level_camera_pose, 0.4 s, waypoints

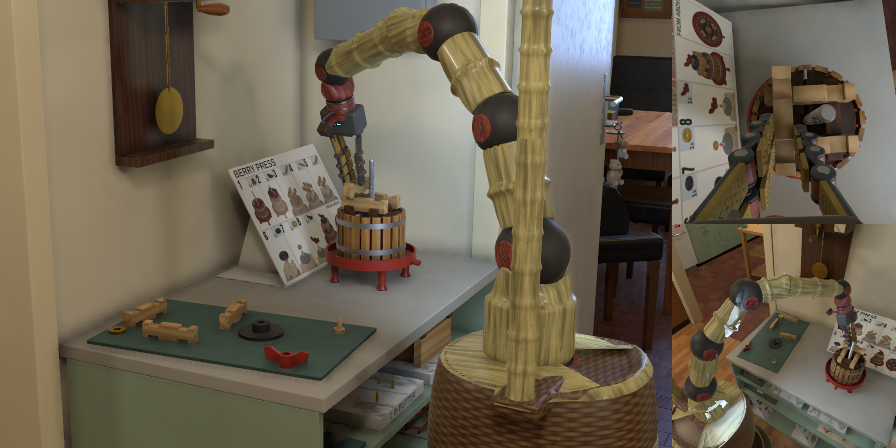R 45 466 2387, 18 93 31, 87 0 -49, 19. Base. Camera 715, 0 24 97, 100 0 0
R511617847518593531587500451019 B500500500

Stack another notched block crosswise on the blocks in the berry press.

R511619847518593531586500449000
